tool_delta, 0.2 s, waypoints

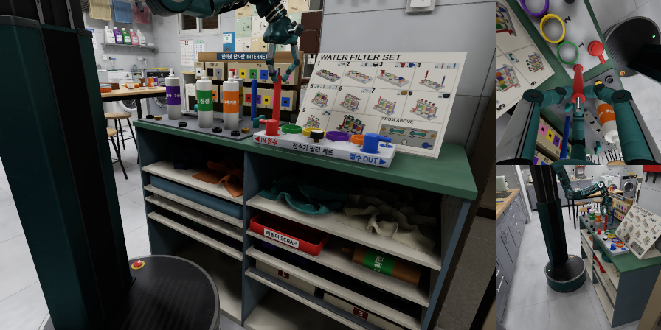R 91 34 858, 0 100 0, -100 0 7, 18, tips 0 -19 151, 15 9 150, -14 8 151. Base. Camera 983, 1 35 94, 100 -2 0

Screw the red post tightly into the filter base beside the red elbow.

R500499500500499490482t500519489i476486484m525486482
